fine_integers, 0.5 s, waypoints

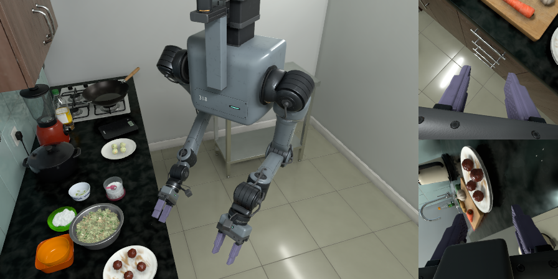R 337 -148 88, 88 13 -46, -46 -7 -89, 66. L 419 218 225, 54 -8 -84, -14 -99 0, 49. Base. Camera 902 524 1088, -66 -47 -58, -56 83 -3
33667,-14803,8774,-16439,14198,-8628,6599,41868,21813,22525,29653,-2100,8811,4929,0,0,0

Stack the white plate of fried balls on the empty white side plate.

done
